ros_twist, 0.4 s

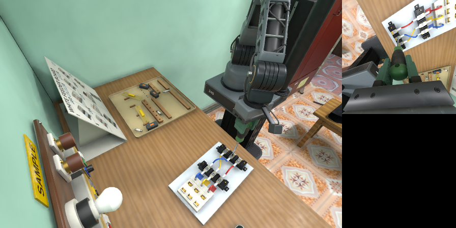R 365 261 1013, 4 1 -100, 98 -19 4, 31. Base. Camera 796 447 1484, -41 -56 -72, -81 58 0

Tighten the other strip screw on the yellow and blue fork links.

twist: {linear: {x: -0.003, y: 0.006, z: 0.000}, angular: {x: 0.01, y: 0.00, z: -2.14}}
gripper: {position: 0.022}
cmd_vel: {linear: {x: 0.000, y: 0.000}, angular: {z: 0.000}}
